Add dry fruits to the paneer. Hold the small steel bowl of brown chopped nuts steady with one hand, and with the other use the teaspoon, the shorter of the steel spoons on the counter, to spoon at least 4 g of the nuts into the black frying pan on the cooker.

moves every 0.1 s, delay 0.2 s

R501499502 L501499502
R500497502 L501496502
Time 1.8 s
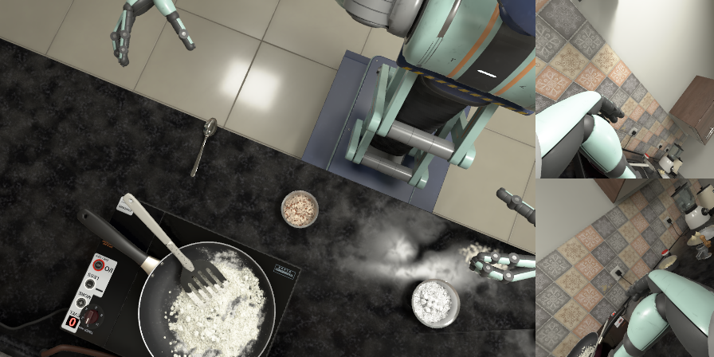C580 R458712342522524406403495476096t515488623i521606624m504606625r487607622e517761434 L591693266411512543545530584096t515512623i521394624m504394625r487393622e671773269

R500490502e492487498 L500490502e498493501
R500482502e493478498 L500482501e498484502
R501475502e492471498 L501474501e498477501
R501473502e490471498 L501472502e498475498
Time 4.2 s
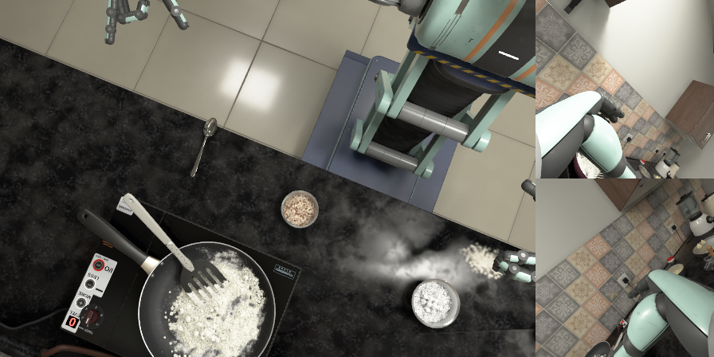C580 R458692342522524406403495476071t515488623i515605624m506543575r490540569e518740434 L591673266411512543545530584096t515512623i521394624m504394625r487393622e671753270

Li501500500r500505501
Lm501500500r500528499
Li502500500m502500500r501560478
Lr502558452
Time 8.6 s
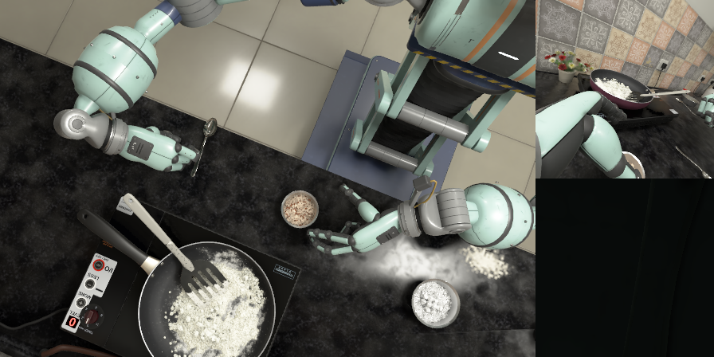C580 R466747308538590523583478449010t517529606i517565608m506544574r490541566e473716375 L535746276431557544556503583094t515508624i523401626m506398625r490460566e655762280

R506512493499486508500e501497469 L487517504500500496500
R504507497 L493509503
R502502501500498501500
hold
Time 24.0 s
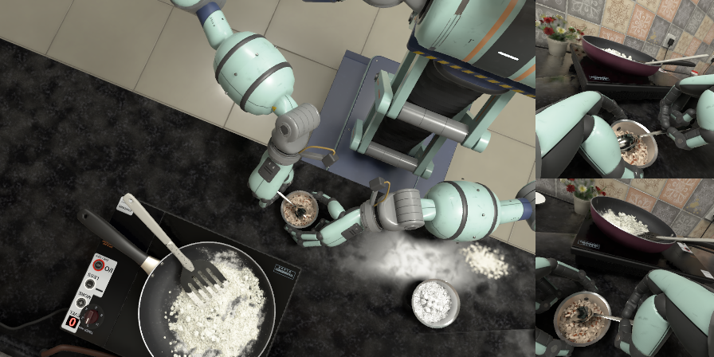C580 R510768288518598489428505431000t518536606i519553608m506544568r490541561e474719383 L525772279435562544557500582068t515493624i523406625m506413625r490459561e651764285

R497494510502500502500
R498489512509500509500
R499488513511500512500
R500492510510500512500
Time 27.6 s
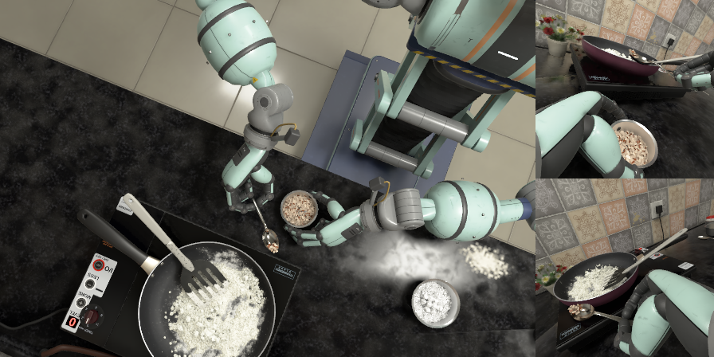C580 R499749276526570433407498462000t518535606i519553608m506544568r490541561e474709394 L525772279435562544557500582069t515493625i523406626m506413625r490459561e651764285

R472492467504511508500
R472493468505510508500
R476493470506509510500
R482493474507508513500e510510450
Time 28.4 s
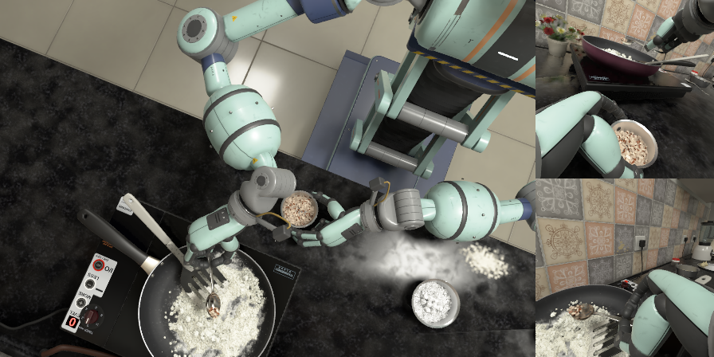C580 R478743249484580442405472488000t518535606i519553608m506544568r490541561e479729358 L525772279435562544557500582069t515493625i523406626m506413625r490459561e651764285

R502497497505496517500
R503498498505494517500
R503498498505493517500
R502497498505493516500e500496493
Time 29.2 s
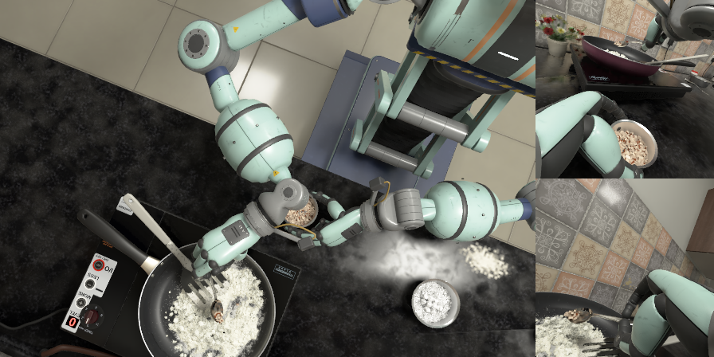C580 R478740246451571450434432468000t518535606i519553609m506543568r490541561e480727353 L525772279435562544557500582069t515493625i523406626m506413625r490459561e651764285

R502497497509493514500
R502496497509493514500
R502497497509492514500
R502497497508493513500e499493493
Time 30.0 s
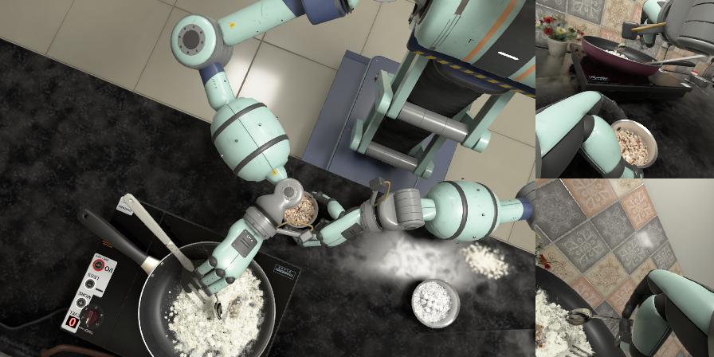C580 R478738242435561455470425442000t518536606i519553609m506543568r490541561e477722354 L525772279435562544557500582069t515493625i523406626m506413625r490459561e651764285

hold
hold
hold
R500493503498501493500
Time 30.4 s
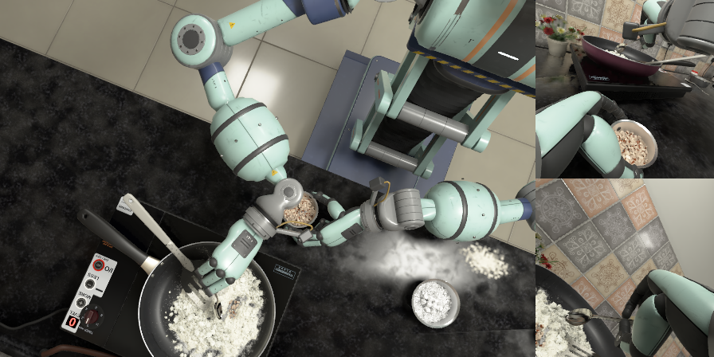C580 R478738242435561455470425442000t518536606i519553609m506543568r490541561e477722354 L525772279435562544557500582069t515493625i523406626m506413625r490459561e651764285

R499488506497503486500
R499486509497504483500
R500488511497503483500
R501490513498502483500 Lt501496500
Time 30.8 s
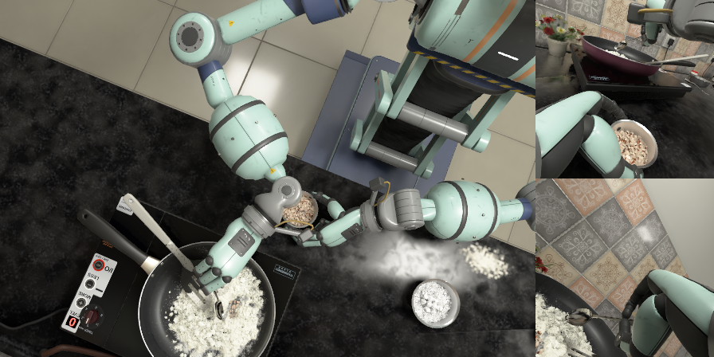C580 R478735243442568455458428444000t518536606i519553609m506543568r490541561e477720355 L525772279435562544557500582069t515493625i523406626m506413625r490459561e651764285

R503493516500501483500
R506495521502498484500
R509498527505495485500e493486518
R512499532507492486500
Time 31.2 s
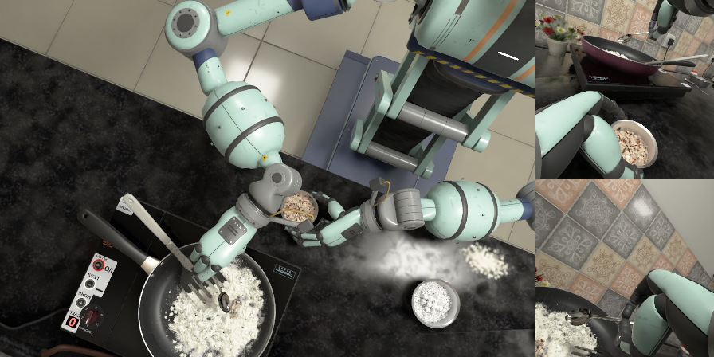C580 R479732248458579455442439447000t518536606i519553609m506543568r490541561e475718359 L525772279435562544557500582069t515493625i523406626m506413625r490459561e651764285

R513499535509491488500
R514500535510490490500
R513500532511489492500
R511502526512488494500
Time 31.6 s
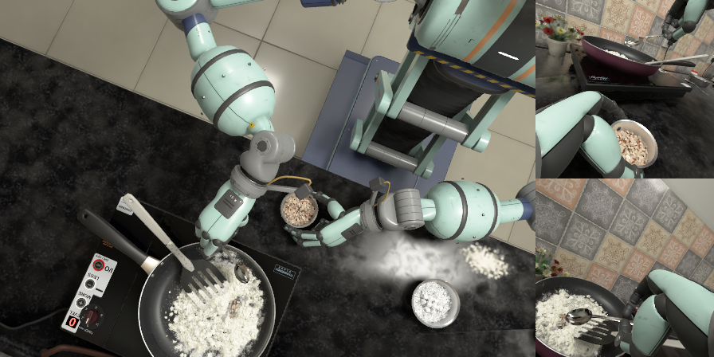C580 R484733261479590461437457435000t518536607i519553609m506543568r490541561e471710372 L525772279435562544557500582069t515493625i523406626m506413625r490459561e651764285

R509502521512488495500
R508505516513488497500
R509509512513489499500
R510514509513489501500
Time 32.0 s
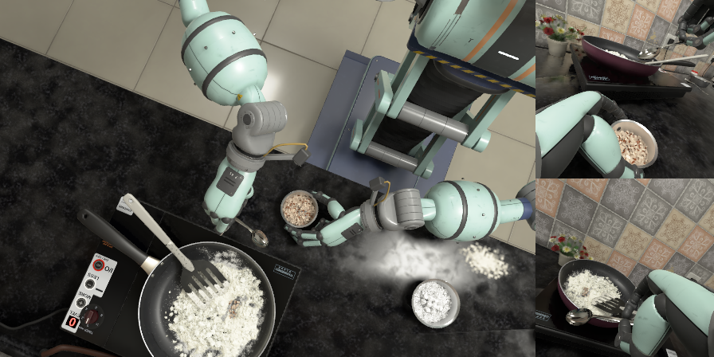C580 R490734274495597477448477418000t518536607i519553609m506543568r490541561e471702383 L525772279435562544557500582069t515493625i523406626m506413625r490459561e651764285

R510517507513489502500
R510520504514489502500
R509521501513490502500
R506513501508493502500
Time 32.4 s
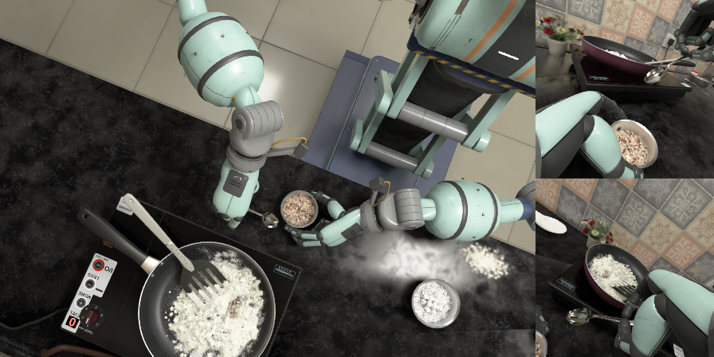C580 R493740277496600493461492408000t518536607i519553609m506543568r490541561e470703381 L525772279435562544557500582069t515493625i523406626m506413625r490459561e651764285

R502504501
R500499502500500500500
hold
R502499501499499500500 Lt499496500i501501500
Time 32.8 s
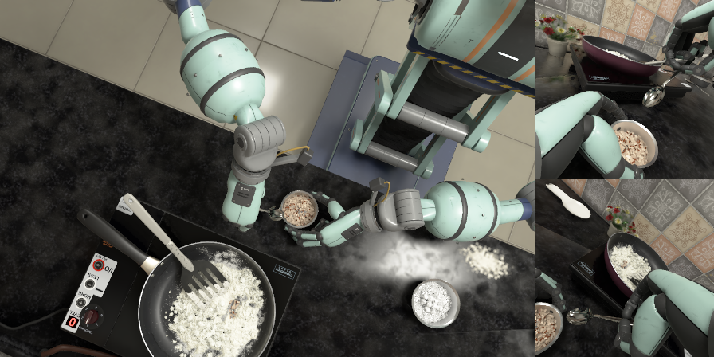C580 R496746278493600506471503404000t518536607i519553609m506543568r490541561e471705376 L525772279435562544557500582069t516493625i523406626m506413625r490459561e651764285

R509501499498493502500
R516504497498487505500
R518509499498484506500
R516514502498484505500
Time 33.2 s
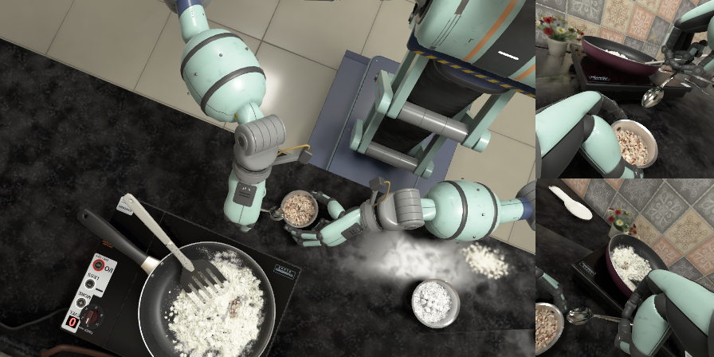C580 R497746277492600504474502403000t518536607i519553609m506543568r490541561e471706376 L525772279435562544557500582069t515493625i524406626m506413625r490459561e651764285

R511522506498490503500
R506528508e502509497
R503526506500500499500
R501518503500500498500
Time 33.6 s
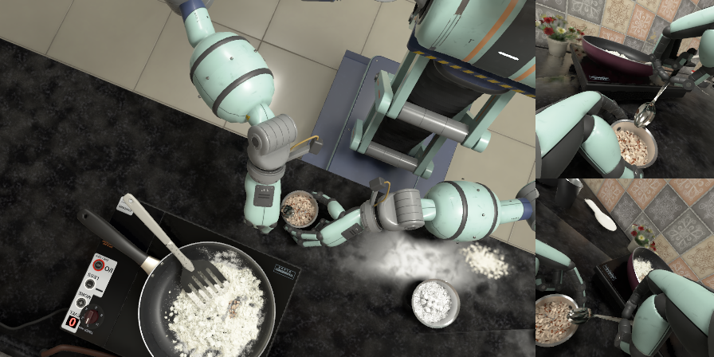C580 R503753277484599499495498400000t518536607i519553609m506543568r490541561e471708376 L525772279435562544557500582069t515493625i524406626m506413625r490459561e651764285

R503511502500500494500
R506506501500500492500
R508504501500500492500
R510503502500500493500 Lt501496500i499501500
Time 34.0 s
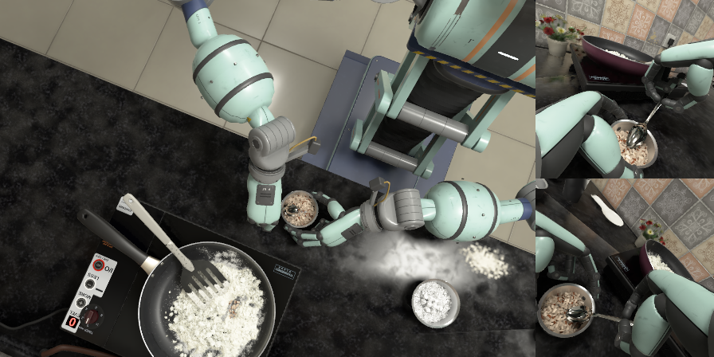C580 R505762278490600499495499400000t518536607i519553609m506543568r490541561e471709378 L525772279435562544557500582069t515493625i524406626m506413625r490459561e651764285

R511502502500500494500
R510502502501500494500
R503505502501500490500
R495508501501500484500
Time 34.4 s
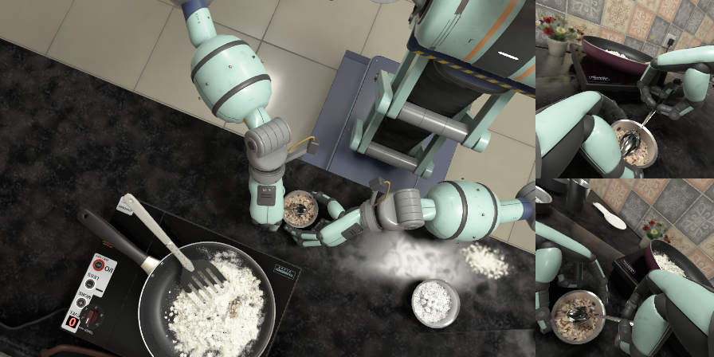C580 R508763278499600500495500400000t518536607i519553609m506543568r490541561e472710379 L525772279435562544557500582069t515493625i523406626m506413625r490459561e651764285

R491509501501500482500
R492509501500501481500
R494508501500501481500
R495505501500500484500
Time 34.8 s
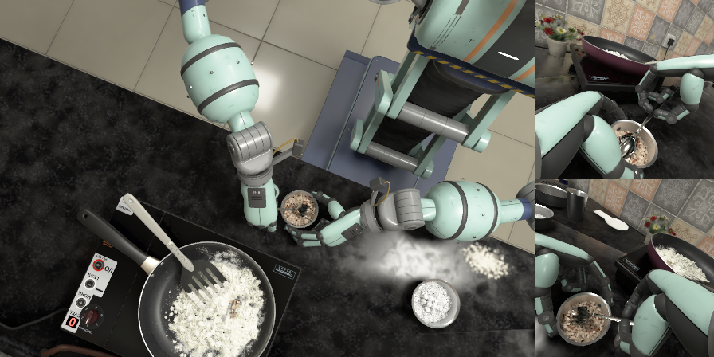C580 R508767278519598502496503400000t518536607i519553609m506543568r490541561e472709381 L525772279435562544557500582068t515493625i523406626m506413625r490459561e651764285

R495498502500500495500
R495492503500501507500
R495489504499500512500
R495490504499500513500
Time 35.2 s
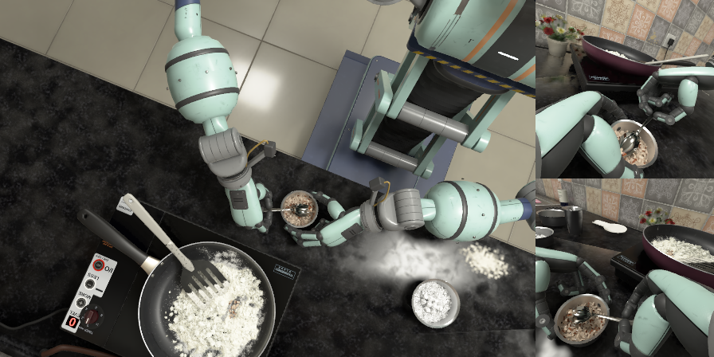C580 R506768279537593502496504400000t518536607i519553609m506543568r490541561e472708384 L525772279435562544557500582068t515493625i523406626m506413625r490459561e651764285

R495490504499500513500
R496491503500500513500
R501497503500500512500
R506502502500500509500
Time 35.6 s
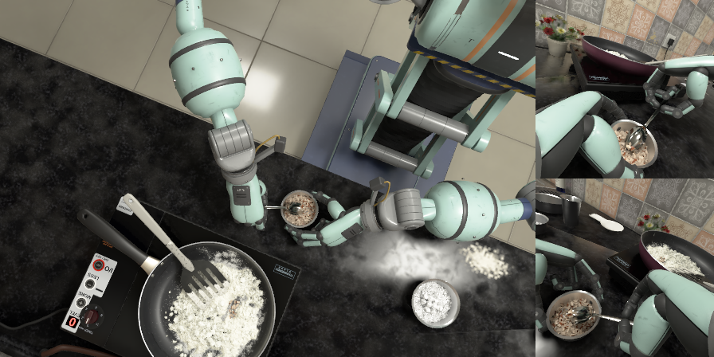C580 R503764280519598501495502400000t518536607i519553609m506543568r490541561e471706384 L525772279435562544557500582068t515493625i523406626m506413625r490459561e651764285

R509504502500500503500
R511504501500500497500
R511504501500500495500
R510504501500500493500
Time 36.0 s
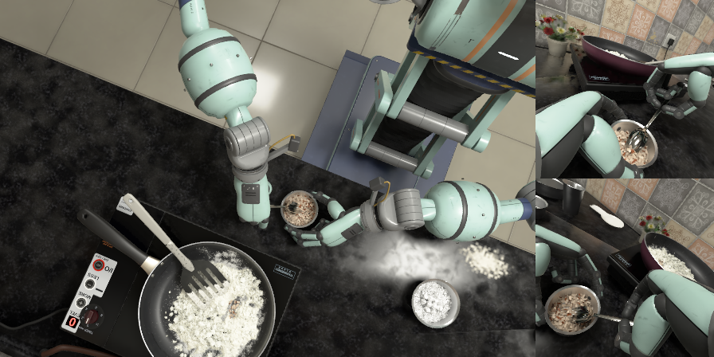C580 R504765280509600501495501400000t518536607i519553609m506543568r490541561e471707383 L525772279435562544557500582068t515493625i523406626m506413625r490459561e651764285

R504506501500500489500
R496508501501500484500
R494507502501500482500
R495503501500500484500
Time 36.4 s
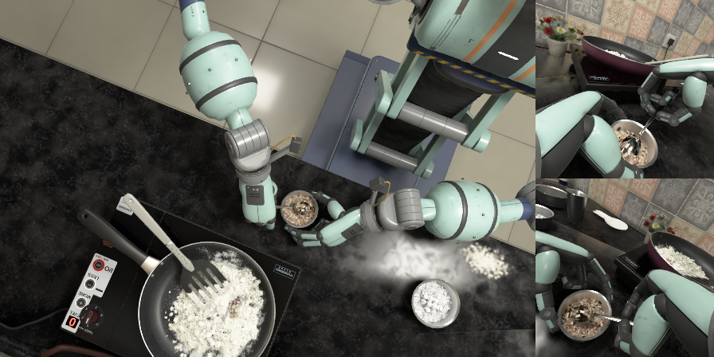C580 R508767280520598501496502400000t518536607i519553609m506543568r490541561e472708383 L525772279435562544557500582068t515493625i523406626m506413625r490459561e651764285

R494497498499500495500
R492491495499500508500
R492488494499500514500e499502482
R493489494500501515500
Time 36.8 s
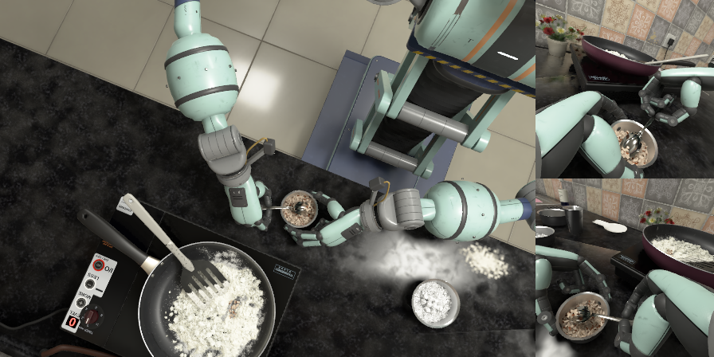C580 R505768279537593502497504400000t518536607i519553609m506543568r490541561e472708384 L525772279435562544557500582068t515493625i523406626m506413625r490459561e651764285

R498495497500501513500
R504502501499500510500
R509503503
R511502503500500499500
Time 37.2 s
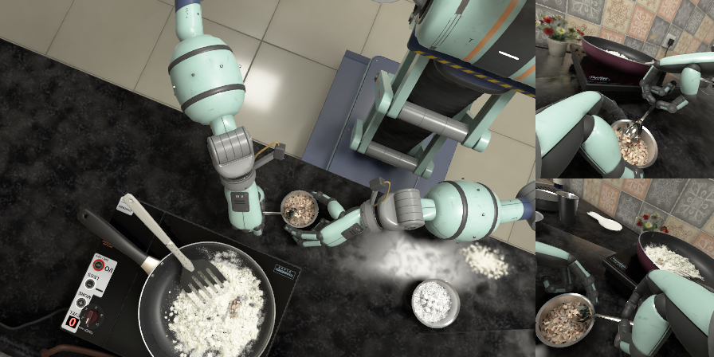C580 R502765276519598502495503400000t518536607i519553609m506543568r490541561e471707381 L525772279435562544557500582068t515493625i523406626m506413625r490459561e651764285

R512502503500500497500
R511502502500500496500
R505505502501500490500 Lt499496500i501501500
R498508501501500484500
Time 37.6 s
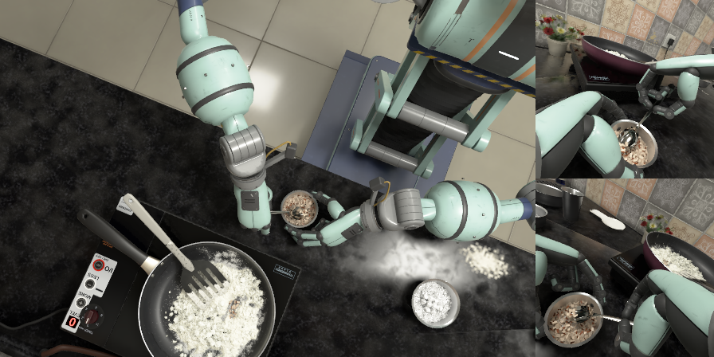C580 R506767277517599501495502400000t518536607i519553609m506543568r490541561e471709381 L525772279435562544557500582068t515493625i523406626m506413625r490459561e651764285

R495506501501500484500
R496502501500500485500
R497500501500501484500
R496500501501501483500
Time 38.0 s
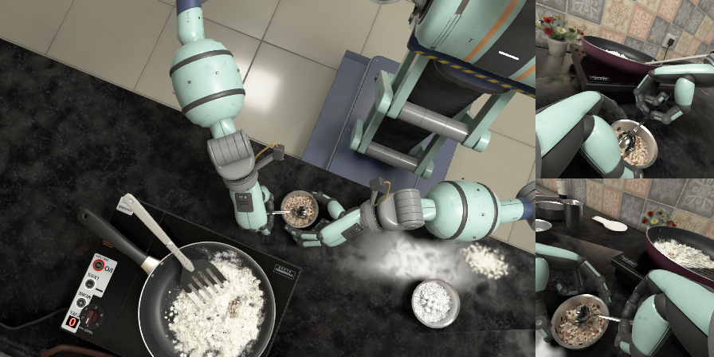C580 R507769277535594503496505400000t518536607i519553609m506543568r490541561e472709381 L525772279435562544557500582068t515493625i524406626m506413625r490459561e651764285

R497499504500504484500
R498499508500508485500
R498499511500510487500
R497499512499510488500
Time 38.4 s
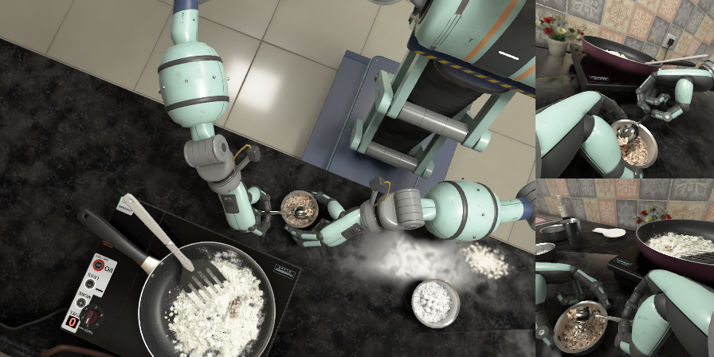C580 R507769277556583502495506400000t518536607i519553609m506543568r490541561e472710383 L525772279435562544557500582068t514493625i524406626m506413625r490459561e651764285

R496498513498510488500 Lt501496500
R496498513499510489500
R497498509499507493500
R499499504
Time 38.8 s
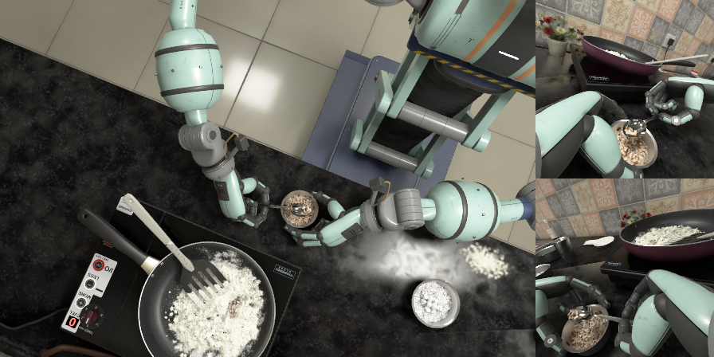C580 R506768281571570492482507402000t518536607i519553609m506543568r490541561e473708389 L525772279435562544557500582068t515493625i524406626m506413625r490459561e651764285

R500500502500500499500
hold
hold
hold
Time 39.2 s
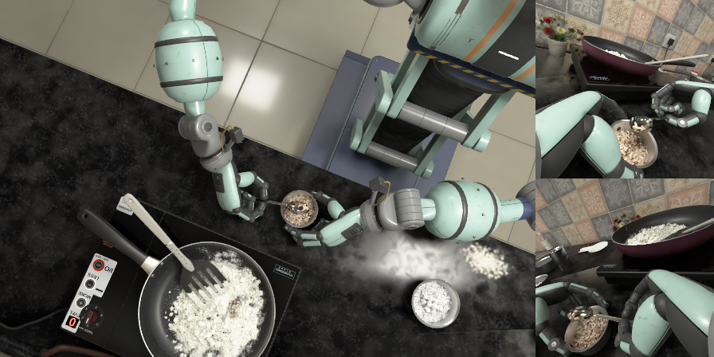C580 R505768283574566487477508403000t518536607i519553609m506543568r490541561e473707392 L525772279435562544557500582068t515493625i524406626m506413625r490459561e651764285

hold
R500499502
hold
hold
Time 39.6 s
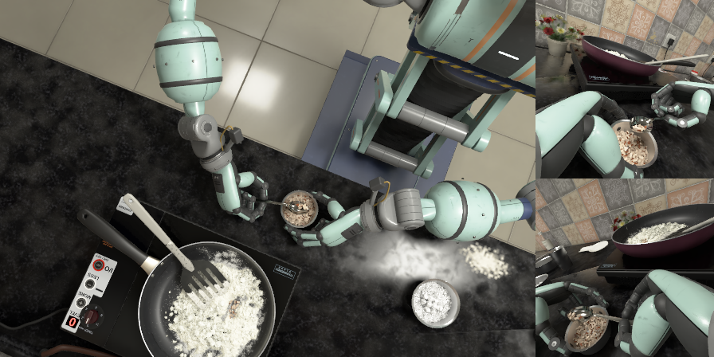C580 R505768283575565488477508403000t518536607i519553609m506543568r490541561e473707392 L525772279435562544557500582068t515493625i524406626m506413625r490459561e651764285

hold
hold
hold
hold
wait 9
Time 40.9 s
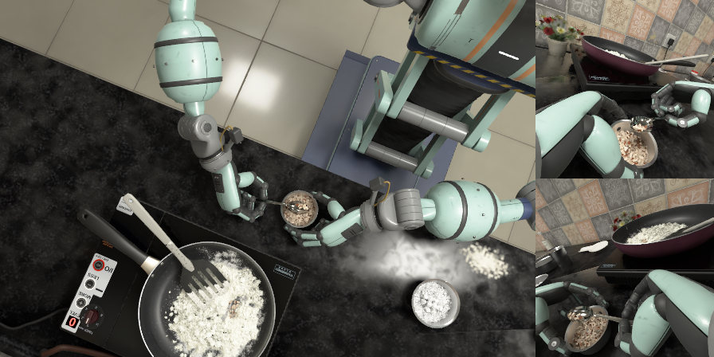C580 R505768283575565488477508403000t518536607i519553609m506543568r490541561e473707392 L525772279435562544557500582068t515493625i524406626m506413625r490459561e651764285

hold
hold
hold
hold
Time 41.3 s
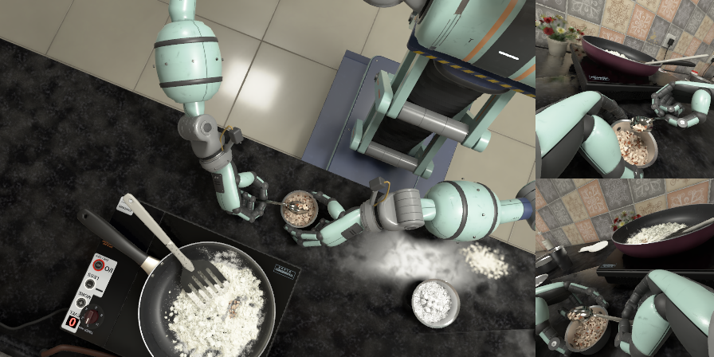C580 R505768283575565488477508403000t518536607i519553609m506543568r490541561e473707392 L525772279435562544557500582068t515493625i524406626m506413625r490459561e651764285

hold
R498489504500508500500
R496479506501515500500
R496476507500517500500
R497480506500515500500
